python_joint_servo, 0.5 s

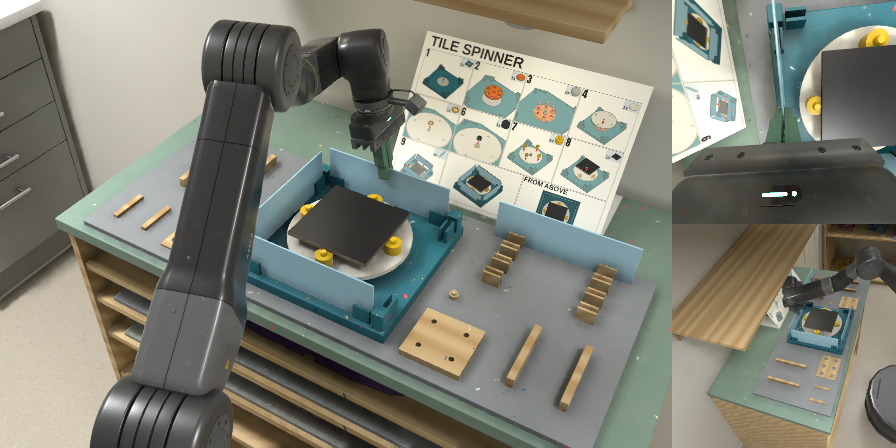R joints -17 60 47 -12 77 111, 730 98 108, -1 -21 -98, -100 0 1, 2. Torso joints 494. Base. Camera -214 -396 888, 64 41 -65, 53 -85 -1
arm.servo_j([-0.304, 1.050, 0.825, -0.201, 1.337, 1.929])
arm.gripper.move(0.002)
torso.move(0.494)
base.move(0.000, 0.000, 0.000)

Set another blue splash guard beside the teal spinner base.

arm.servo_j([-0.303, 1.054, 0.829, -0.202, 1.330, 1.930])
arm.gripper.move(0.022)
